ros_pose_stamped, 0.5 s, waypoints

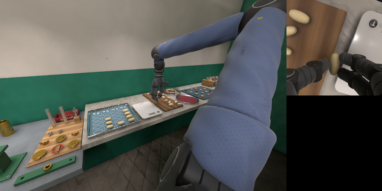R 410 -754 81, 0 -1 -100, 24 97 -1, 13, tips 0 -19 177, 15 17 178, -15 16 179. Base. Head -56 22. Camera 103 -84 406, 52 -77 -38, -83 -56 0
pose: {position: {x: 0.4101, y: -0.7540, z: 0.0814}, orientation: {x: 0.121, y: 0.993, z: -0.004, w: 0.000}}
gripper: {position: 0.0129}
thumb: {thumb_x: 0.0000, thumb_y: -0.0188, thumb_z: 0.1770}
index: {index_x: 0.0152, index_y: 0.0171, index_z: 0.1782}
middle: {middle_x: -0.0152, middle_y: 0.0161, middle_z: 0.1785}
base: {forward: 0.0000, left: 0.0000, turn_left: 0.000}
head: {pan: -0.980, tilt: 0.388}

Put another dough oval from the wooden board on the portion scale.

pose: {position: {x: 0.4467, y: -0.6743, z: 0.0779}, orientation: {x: -0.059, y: 0.998, z: 0.003, w: 0.002}}
gripper: {position: 0.0005}
thumb: {thumb_x: 0.0000, thumb_y: -0.0147, thumb_z: 0.1758}
index: {index_x: 0.0152, index_y: 0.0147, index_z: 0.1780}
middle: {middle_x: -0.0152, middle_y: 0.0132, middle_z: 0.1776}
base: {forward: 0.0001, left: 0.0007, turn_left: 0.000}
